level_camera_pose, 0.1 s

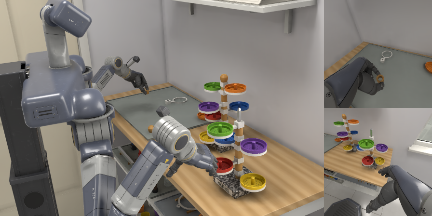R 37 558 915, -27 87 41, 91 9 42, 96, tips 15 -12 123, 21 106 124, 4 106 125, -13 107 122, -28 104 102. L -126 630 1820, 45 89 -12, -27 0 -96, 11, tips 15 -27 124, 16 -63 126, 6 -44 68, -10 -41 60, -22 -41 55. Base. Camera 1631, -3 37 93, 100 7 0
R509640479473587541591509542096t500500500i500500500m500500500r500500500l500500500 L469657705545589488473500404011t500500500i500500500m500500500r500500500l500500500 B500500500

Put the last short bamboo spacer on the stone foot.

L478651697545588487472500404000t500494499i501506498m500500499r500499499l501500499
